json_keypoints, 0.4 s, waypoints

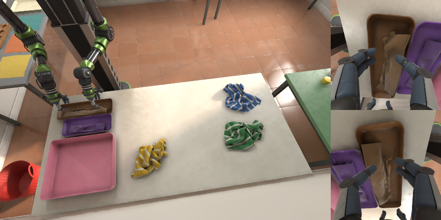R 427 -107 93, 1 0 -100, -100 1 -1, 41, tips 0 -29 145, 12 29 146, -12 29 146. L 427 113 94, 0 0 -100, 100 0 0, 42, tips 0 30 146, 12 -29 147, -12 -29 147. Base. Camera 1034 533 1057, -44 5 -90, 14 99 -1
{"right": {"points": [426.1, -106.8, 213.4, 457.8, -107.1, 93.7, 396.5, -106.5, 93.2], "thumb": [0.0, -29.1, 145.1], "index": [11.5, 29.3, 146.3], "middle": [-11.5, 29.3, 146.3]}, "left": {"points": [427.4, 112.9, 214.1, 458.1, 113.1, 94.0, 396.1, 113.2, 94.2], "thumb": [0.0, 30.0, 145.7], "index": [11.5, -28.9, 146.7], "middle": [-11.5, -29.4, 146.8]}, "base": [0.0, 0.0, 0.000]}

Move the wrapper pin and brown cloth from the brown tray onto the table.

{"right": {"points": [427.0, -91.1, 171.4, 451.0, -91.0, 51.5, 404.0, -91.0, 51.3], "thumb": [0.0, -22.0, 145.5], "index": [11.5, 21.6, 146.4], "middle": [-11.5, 21.6, 146.4]}, "left": {"points": [426.5, 113.5, 171.4, 450.0, 113.9, 51.4, 402.6, 113.8, 51.5], "thumb": [0.0, 22.6, 144.6], "index": [11.5, -22.2, 145.6], "middle": [-11.5, -23.1, 145.8]}}
